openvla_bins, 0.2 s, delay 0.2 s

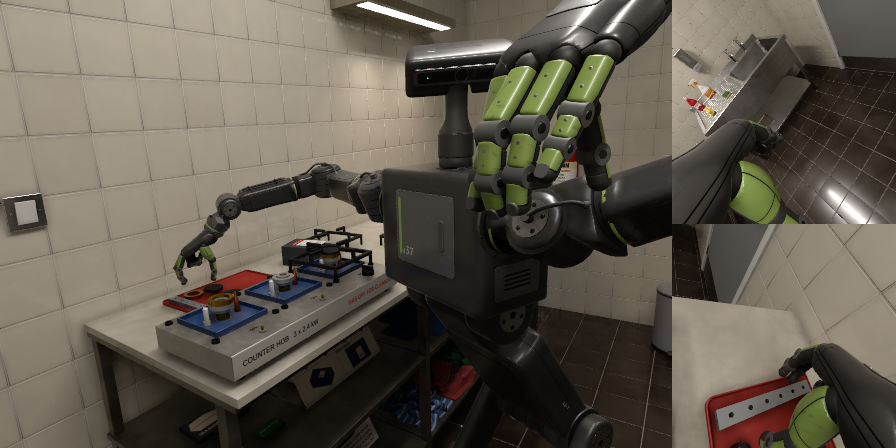R -391 153 1261, 7 98 21, -99 9 -12, 66, tips 15 6 124, 23 87 125, 6 87 125, -10 40 66, -22 39 59. L 148 -28 312, 6 97 21, 88 -15 44, 96, tips 15 12 123, 21 -106 124, 4 -106 125, -13 -107 122, -28 -104 102. Base. Camera 1350, -6 -98 -21

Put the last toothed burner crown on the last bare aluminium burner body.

115 133 155 128 128 128 174 128 128 128 128 128 128 128 128 128 128 128 128 128 128 128 128 128 128 128 128 128 255 128 128 128 128 128 128 128 128 128 128 128 128 128 128 128 128 128 128
